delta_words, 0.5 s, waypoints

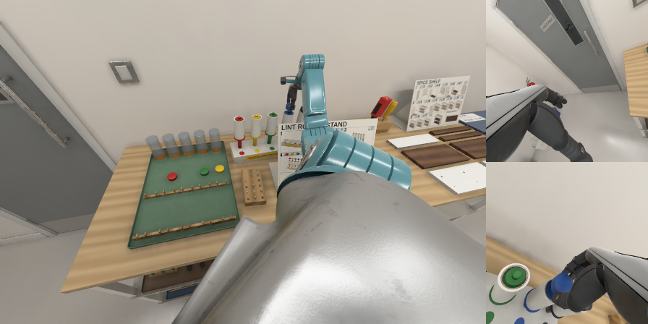R 223 360 719, -1 100 0, 10 0 100, 34, tips 16 22 124, 22 71 126, 4 71 125. L -536 88 -141, 0 100 0, 85 0 -53, 96, tips 15 12 123, 21 -106 124, 4 -106 125. Base. Head -58 46. Camera 617, 0 72 70, 100 0 0

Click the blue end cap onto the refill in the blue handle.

R left 1 down 14 near 1 tipleft 1 close 15t504533489i499476493m501489496 L right 0
